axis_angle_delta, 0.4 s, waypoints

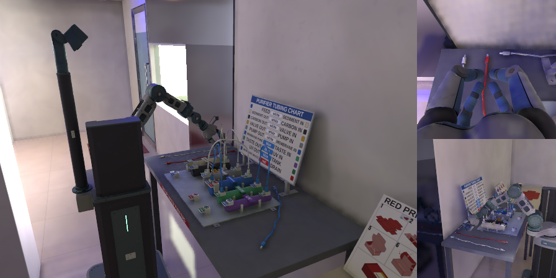R 237 -688 84, 2 -70 -71, -72 48 -49, 22, tips 0 -21 157, 21 0 158, 0 21 157, -21 0 157. Base. Camera -1452 112 728, 87 -37 -32, -39 -92 -2

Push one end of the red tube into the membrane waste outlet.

position: -0.1 -1.7 -2.4; rotation: -0.91 -0.36 -0.20 0.5; thumb: 0.0 0.0 0.0; index: 0.0 0.0 0.0; middle: 0.0 0.0 0.0; ring: 0.0 0.0 0.0
base: 0.0 0.0 0.0
